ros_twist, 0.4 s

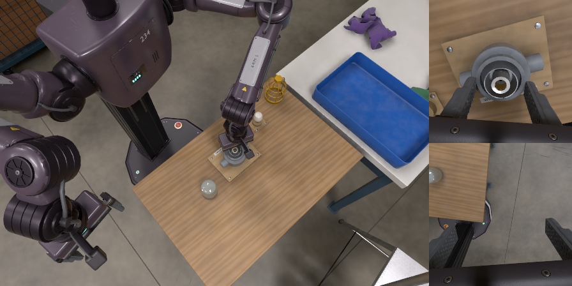R 383 -394 470, 0 0 -100, 0 -100 0, 110. L 428 51 92, 0 0 -100, -53 -85 0, 60. Base. Camera 637 -293 1095, -26 29 -92, 80 60 -4

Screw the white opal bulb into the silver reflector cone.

right_twist: {linear: {x: 0.000, y: -0.001, z: 0.000}, angular: {x: 0.00, y: 0.00, z: 0.00}}
right_gripper: {position: 0.110}
left_twist: {linear: {x: -0.006, y: 0.095, z: 0.142}, angular: {x: 0.00, y: 0.00, z: 0.18}}
left_gripper: {position: 0.060}
cmd_vel: {linear: {x: 0.000, y: 0.000}, angular: {z: 0.000}}
